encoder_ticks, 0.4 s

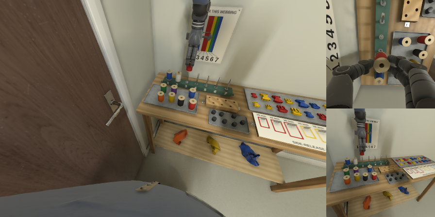R joints 124 7 -122 81 -69 38 -17, 846 46 192, -2 0 -100, -100 2 2, 30, tips 0 -26 176, 15 26 178, -15 26 178. Torso joints 588. Base. Camera 132 19 540, 63 18 -76, 28 -96 0
3462,2126,660,2968,1263,2485,1850,30,0,-26,176,15,26,178,-15,26,178,588,0,0,2048

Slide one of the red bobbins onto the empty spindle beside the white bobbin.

3449,2129,659,2966,1268,2481,1850,16,0,-4,167,15,6,171,-15,7,171,588,0,0,2048
